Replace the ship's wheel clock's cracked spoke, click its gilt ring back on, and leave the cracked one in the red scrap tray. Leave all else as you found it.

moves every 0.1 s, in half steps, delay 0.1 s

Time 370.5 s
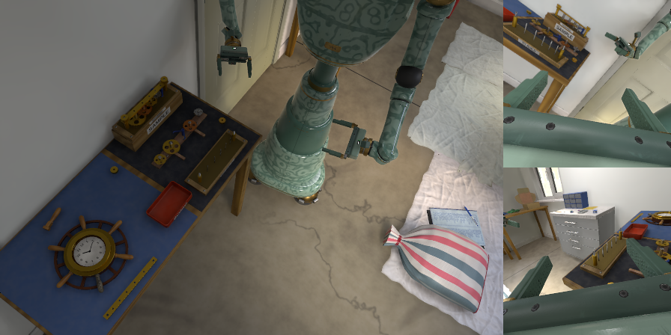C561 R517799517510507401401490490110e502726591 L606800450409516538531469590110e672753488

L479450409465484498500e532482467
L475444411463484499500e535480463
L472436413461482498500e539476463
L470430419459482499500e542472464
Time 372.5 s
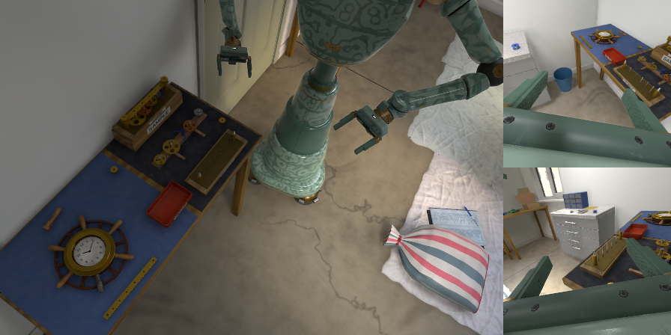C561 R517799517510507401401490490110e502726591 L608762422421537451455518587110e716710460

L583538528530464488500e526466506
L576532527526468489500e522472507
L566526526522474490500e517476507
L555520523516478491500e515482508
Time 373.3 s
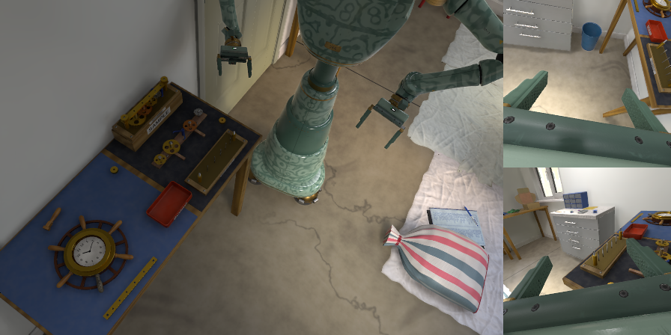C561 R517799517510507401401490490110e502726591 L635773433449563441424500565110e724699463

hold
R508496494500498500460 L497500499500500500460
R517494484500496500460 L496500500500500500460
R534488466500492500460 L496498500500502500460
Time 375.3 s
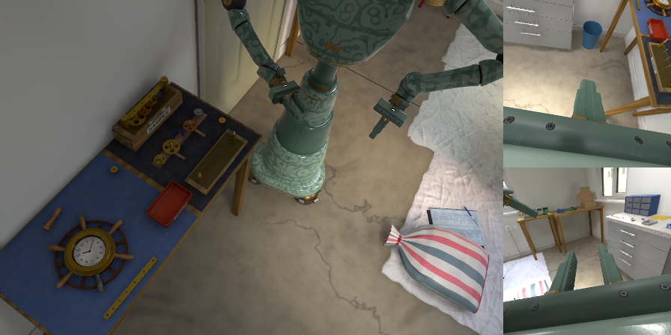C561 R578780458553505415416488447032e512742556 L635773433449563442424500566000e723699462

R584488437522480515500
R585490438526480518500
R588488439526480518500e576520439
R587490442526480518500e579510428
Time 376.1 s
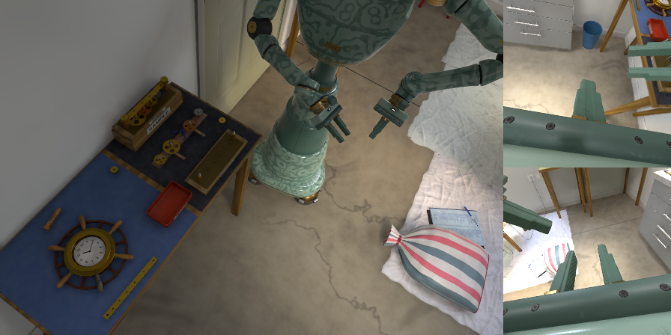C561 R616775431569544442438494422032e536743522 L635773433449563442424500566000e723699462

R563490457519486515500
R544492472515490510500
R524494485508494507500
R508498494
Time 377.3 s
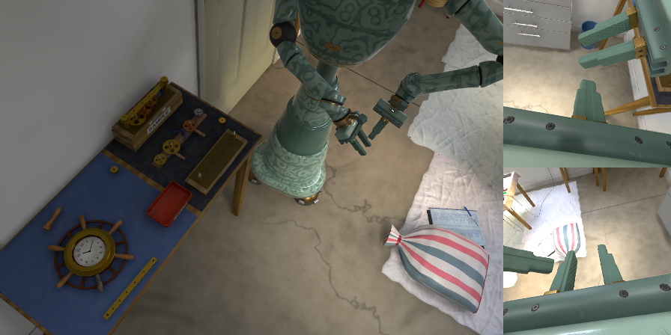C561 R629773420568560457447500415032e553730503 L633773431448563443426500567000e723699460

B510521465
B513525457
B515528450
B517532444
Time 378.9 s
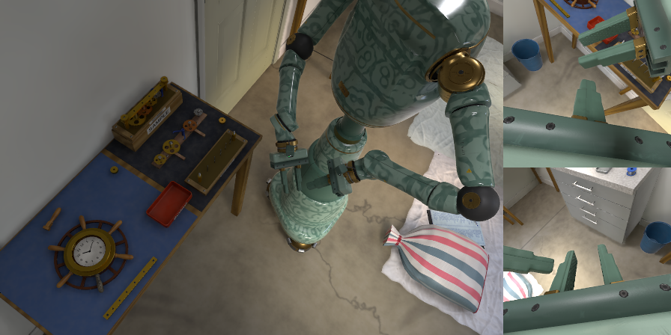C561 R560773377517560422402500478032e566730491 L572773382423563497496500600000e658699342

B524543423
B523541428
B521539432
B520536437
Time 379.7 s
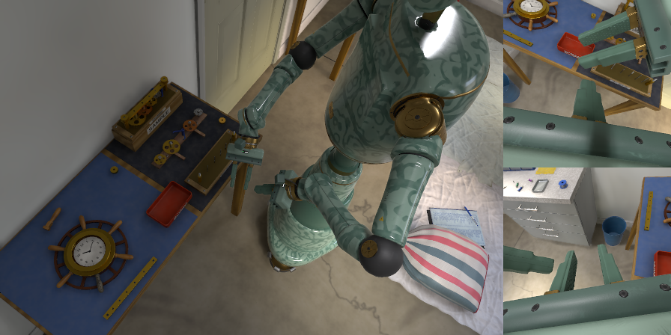C561 R519774380486560421402500518032e568730482 L531774380428563527535500594000e593699309

B509518470
B507513478
B504509486
B502504493
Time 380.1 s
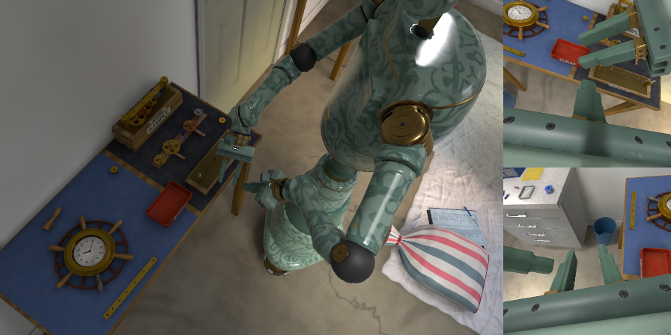C561 R510774382479560423403500526032e568730480 L523774381430563533542500591000e577699305

B502503497
B504508495
B506515491
B510521487
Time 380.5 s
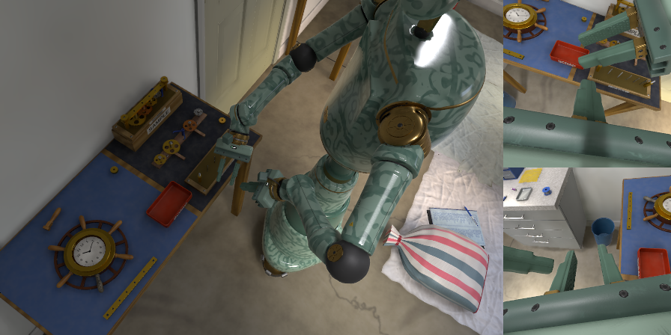C561 R509773383478560423404500527032e568730479 L521773382430563534544500590000e573699303

B513527483
B516533480
B519539476
B521544473
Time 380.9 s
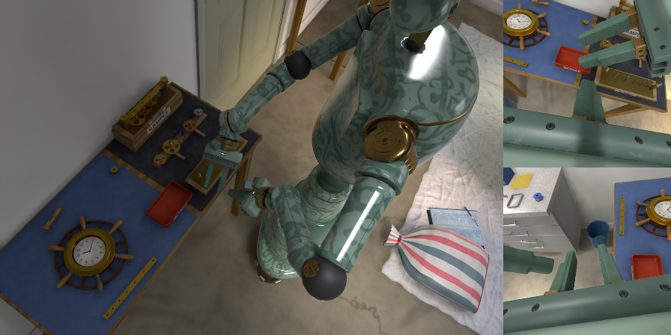C561 R498773376474560424405500532032e563730471 L510773375432563537548500588000e560699296

B524548470
B526552467
B528556465
B530559463
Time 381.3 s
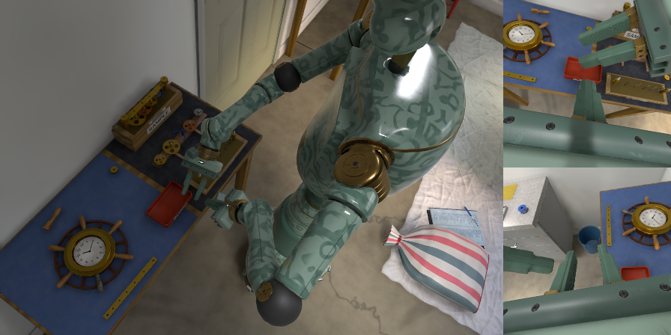C561 R480773369467560427409500541032e554730458 L492773366436563544556500583000e536699283

B531560462
B532563460
B532565459
B532564460
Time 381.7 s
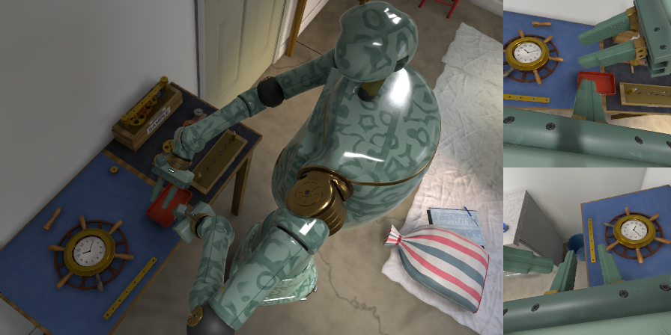C561 R457773362459560431414500551032e541730442 L468773358442563551566500576000e502699270

B533564460
B533564459
B531562461
B530561462
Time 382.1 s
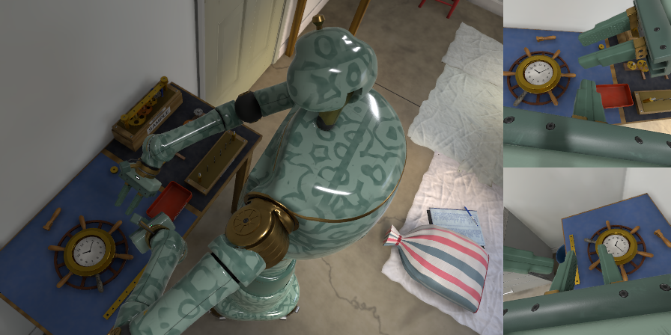C561 R431773357451560437421500561032e525730427 L442773352448563557574500567000e466699261

B529558464
B528554466
B526551468
B523546471
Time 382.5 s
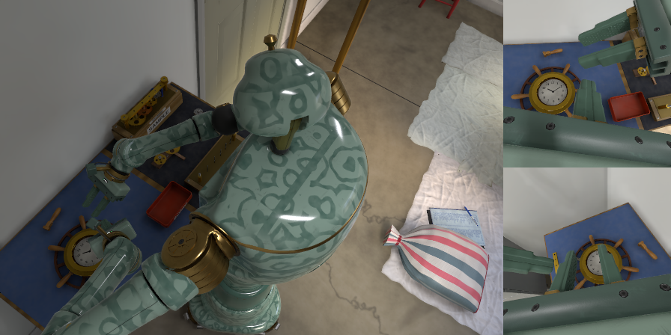C561 R409773356444560442428500569032e508730415 L419774349455563563581500559000e432699256

B520541474
B517536477
B515531481
B512526484
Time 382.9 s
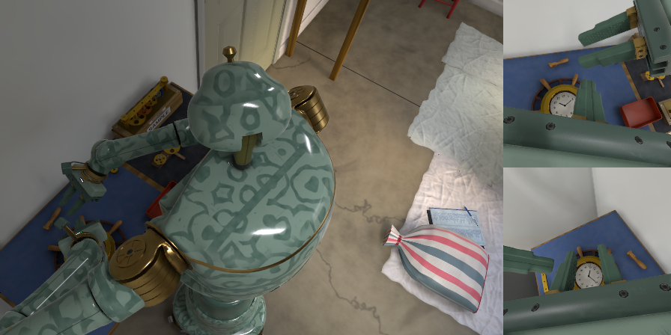C561 R393774356440560447433500575032e496730407 L403774349460563566585500553000e407699256

B509520488
B506512492
B503506496
hold
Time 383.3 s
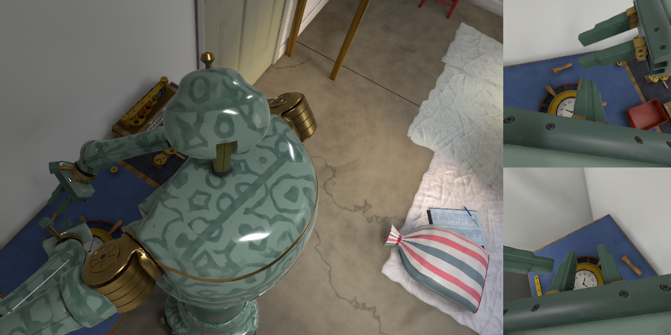C561 R386774357439560449436500577032e490730404 L395774349462563567587500550000e396699256

hold
hold
hold
hold
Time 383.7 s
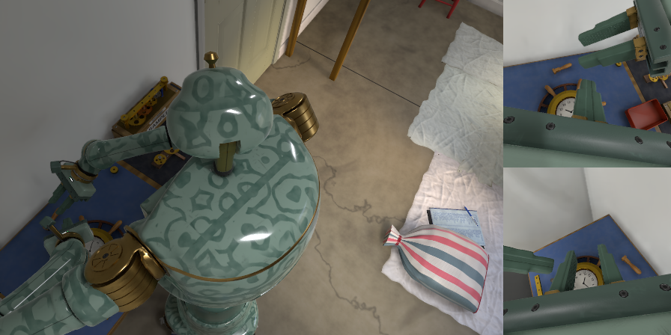C561 R386773357438560449436500577032e490730404 L396773349462563567587500550000e395699256

R500502500 L500502500
R503510501e500512500 L503510501e505518493
R502520499e501524502 L503520501e509534488
R502532499e501536502 L502532499e509544488
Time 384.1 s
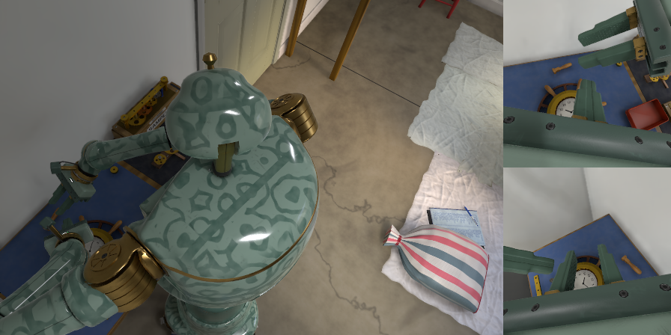C561 R386775357438560449436500577032e490731403 L396775349462563567587500550000e395701255

R500540500e500540500 L500540500e509548491
R500550500e500542496 L500548500e508554494
R500552500e500542496 L500550500e507554496
R500544500e499542498 L500544500e504548495
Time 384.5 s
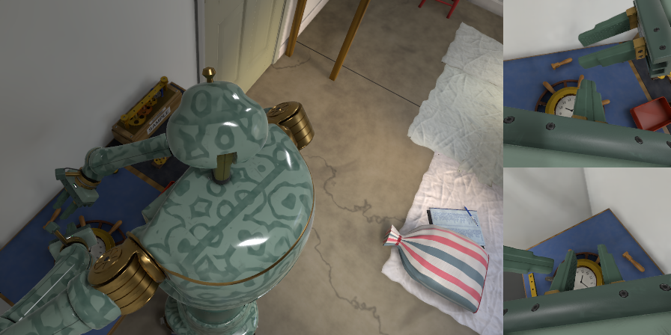C561 R386785357439560449436500577032e490739403 L396785349462564567587500550000e397711254

R500540500e499542503 L500540500e504546495
R500540500e499544503 L502540499e504548495
R501542502e501546502 L502542499e504548495
R503542501e501544502 L501542502e503548496
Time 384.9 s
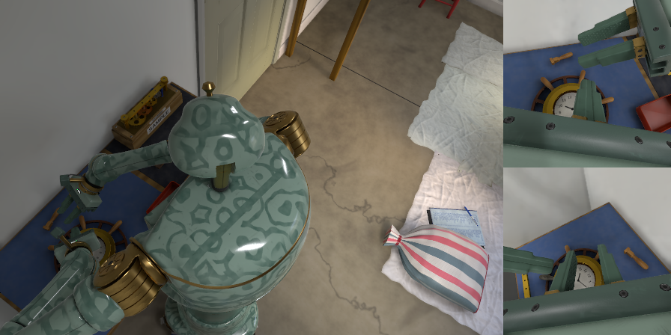C561 R386794357438560449436500577032e489749403 L396794349462563567587500550000e398722253

R502540499e499542503 L501540502e503546496
R500540500e499542503 L502540499e503546496
R500542500e498544501 L502542499e503546496
R502540499e499544503 L500540500e501544497
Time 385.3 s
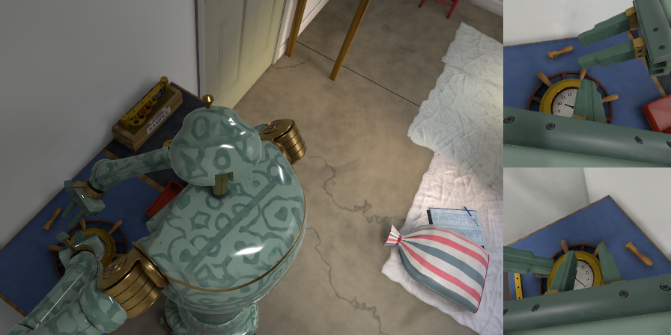C561 R386803357438560449436500577032e490758404 L396803349462563567587500550000e399732252

R502540499e499544503 L500540500e501544497
R500540500e499544503 L502542499e503546496
R500540500e499544503 L500542500e503546496
R500542500e499544503 L500542500e503546496
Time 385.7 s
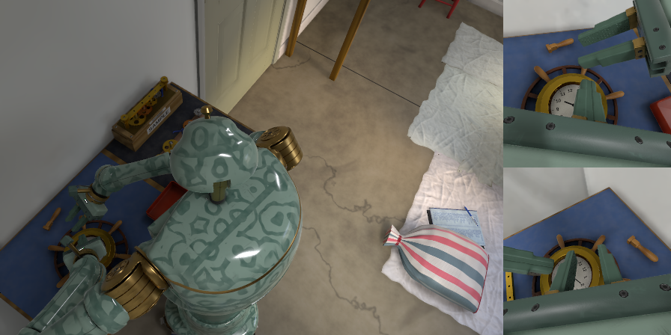C561 R386812357438560449436500577032e489768404 L396812349462563567587500550000e399741251

R500544500e499544503 L500540500e503546496
R502540499e500546504 L502540499e503544496
R502538499e500544504 L500540500e501544497
R501540502e500544504 L500540500e503546496
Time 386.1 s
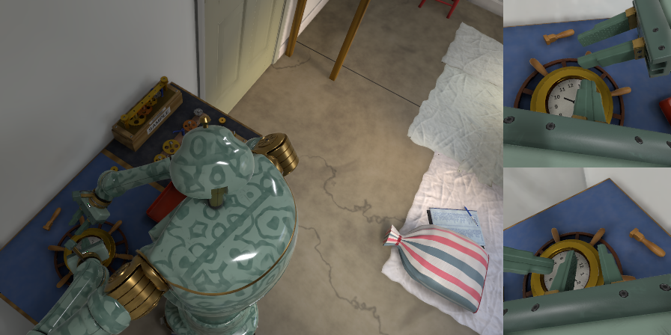C561 R386821357438560449436500577032e489777405 L396821349462564567587500550000e400751251

R501536502e499544507 L500536500e503544496
R500526500e499540512 L502526499e501536493
R500514500e498526508 L503514501e502524495
Le503512496
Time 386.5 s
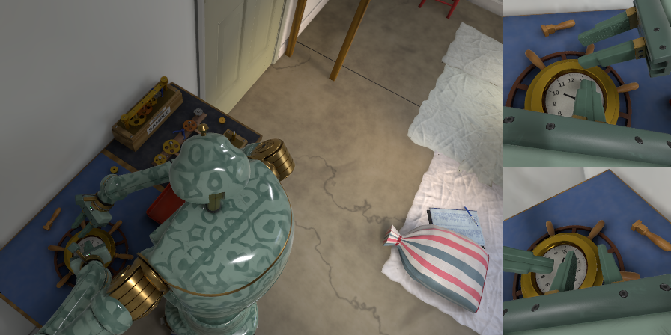C561 R386828357438560449436500577032e489786406 L396828349462564567587500550000e400760250

L500498500
L502500499
hold
hold
R499506498 L497506499
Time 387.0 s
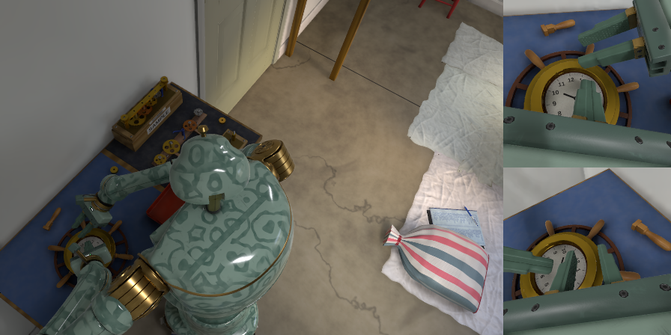C561 R386828357438560449436500577032e489787407 L396828349461563567587500550000e401761249

R498512496500502500500 L495512498
R497524495499504498500 L489526497
R494532494499504498500 L487536498500498500500
R495532496 L490540498
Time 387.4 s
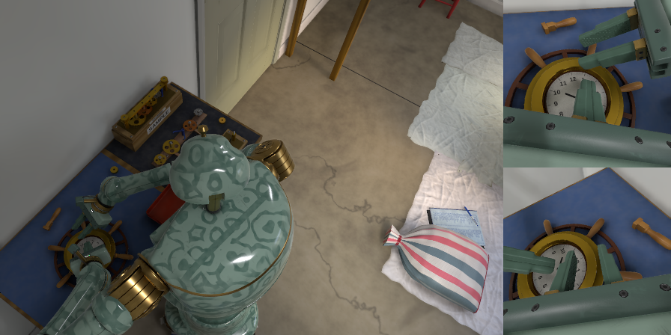C561 R386831356438560449437500578032e489788405 L395831349461563567587500550000e401763250

R496526497500502500500 L496540497
R500522500 L499532498
R500516500 L502524499
R500512500 L503524496
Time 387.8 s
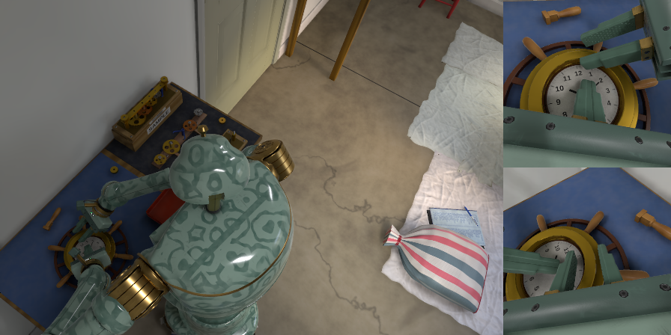C561 R385837356438560450438501578032e488788401 L393838349461563567586500550000e402767251

R498508501 L499526494
R498506501
hold
hold
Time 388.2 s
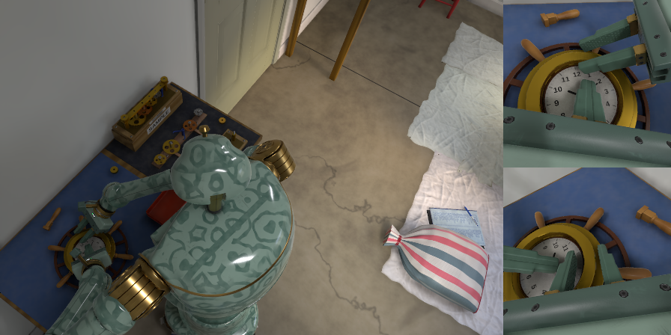C561 R385838356438560450438501578032e488789400 L393838349460561569587500550000e403767251

R497500499500500500468
hold
R497500499
hold
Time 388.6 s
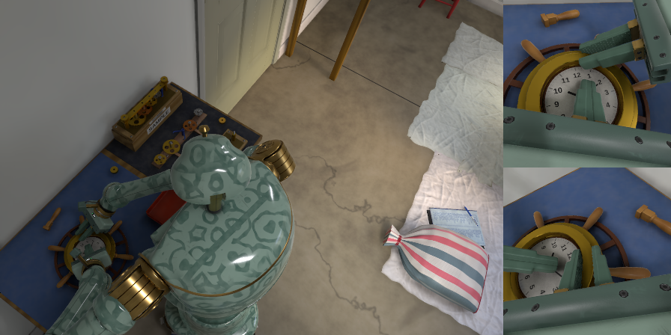C561 R385839356437560451439500579016e488789400 L393838349460561569587500550000e403767251

hold
R499498498
R499494498 L499528494
R499488498
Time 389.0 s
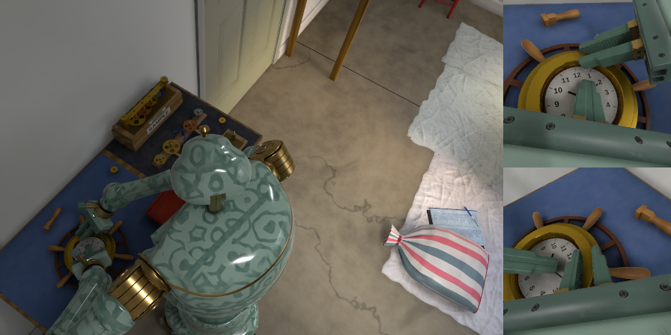C561 R385839356437560451439500579015e488789400 L393838349460561569586500550000e403767251

R499480498 L501530493
R500476500 L502532492
R499482503 L501534493
R496482502 L499532494
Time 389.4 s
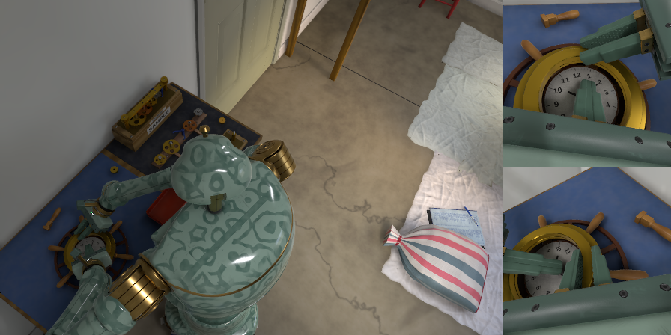C561 R385835356437560450438500578015e488788402 L393838349460560569587500550000e403768251

R496484500 L500526491493498495500
R497488499 L500508491
R498488501 L501482493
R501488506 L500446496
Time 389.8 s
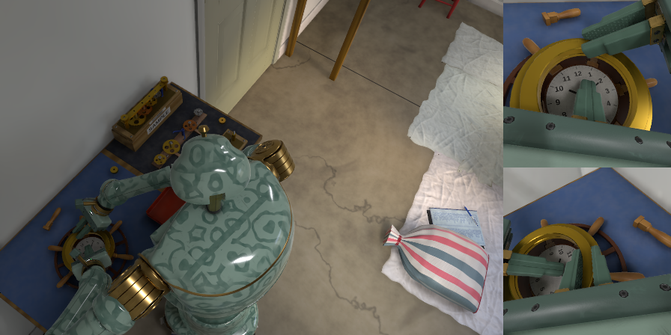C561 R385832356437560451438500579015e488788403 L393838348460562567586500551000e403767250

R506488515 L504420491499504498500
R515486537 L518436470499510498500
R522484558 L529462448497516499532
R529486584500496500500e531494563 L538492423497518499500
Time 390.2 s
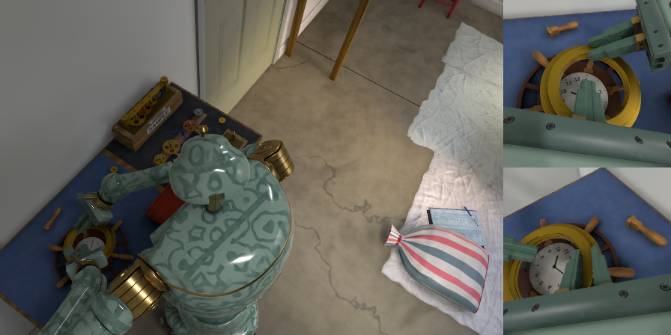C561 R387829361437560450438500579015e490788407 L395825344464563568588500547000e401756246

R535488599500494500500e535490570 L544512408499516498500
R537492607500490500500 L543526407499508498500
R539498606497488499500 L537534417497498499500
R536500605497488499500 L525540441
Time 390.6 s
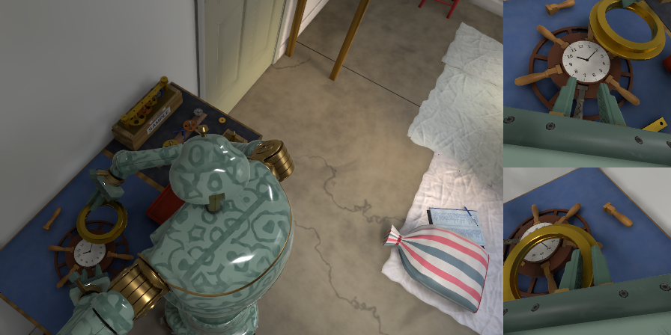C561 R394827382440560447434500575015e497787420 L404828325470565570592500539032e404742238

R536500605500488500500 L515542465499496498500
R534500597500488500500 L508532485
R529500584500490500500 L503520496
R521500559500492500500 L502510499
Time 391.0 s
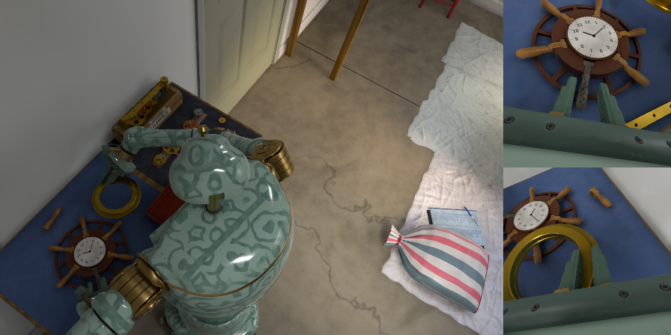C561 R401827404445560442428501569015e503784429 L407835319469565569591499541032e405744237

R512500535
R505500513
L500500500
R502500499
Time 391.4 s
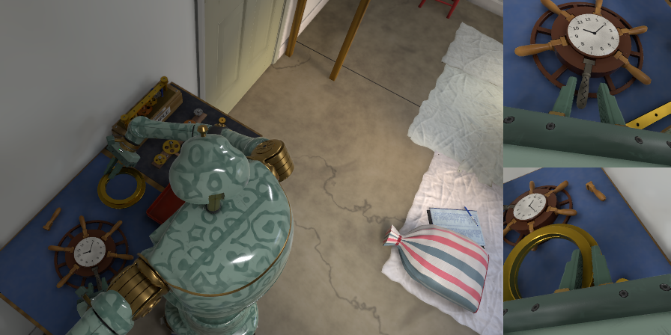C561 R403827411447560440426501567015e503782431 L407836319469565569591499541032e405745238

hold
L500500500
L500504500
L501508497
L501516497498500501500
L503524496
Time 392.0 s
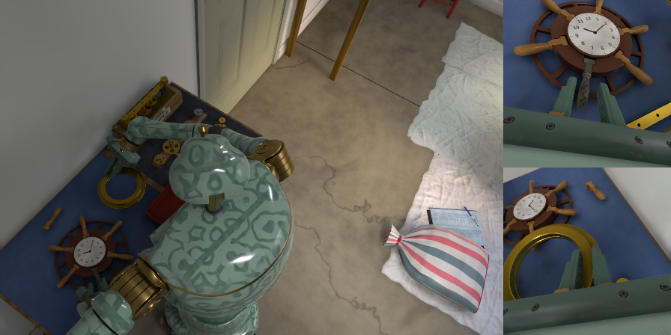C561 R403827411447560440426501567015e503782431 L407837319469565569591499541032e405746238

L501526497
L502524499
L500516500
L502508499
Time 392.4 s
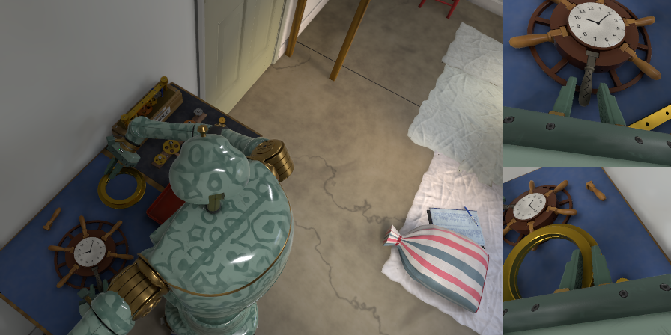C561 R403827411447560440426501567015e503782431 L407842318469566568591500541032e406750238

hold
hold
L500500500500500500468
hold
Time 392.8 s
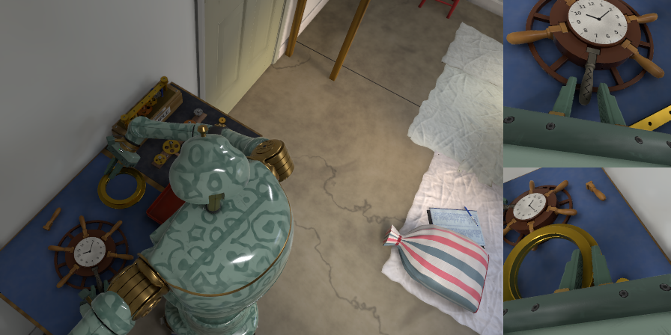C561 R403827411447560440426501567015e503782431 L407844318469566568591500542032e406751239

hold
hold
hold
R504494503 L500496500
R507484505 L500492500
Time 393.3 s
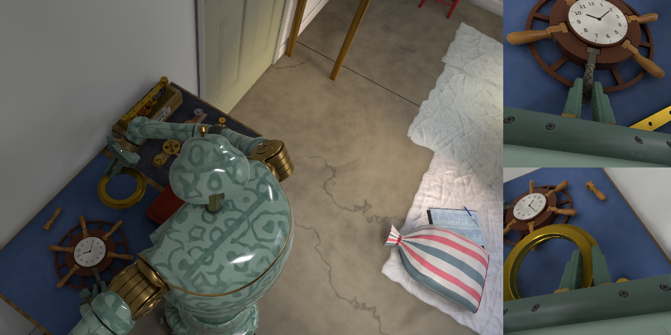C561 R403827411447560440426501567015e503782431 L407844318469566568591500542015e406751239

R515466508500502500500 L500484500
R523448513 L503476501
R530430518500504500500 L505464504501504502500
R535420520500504500500 L507458512503506501500
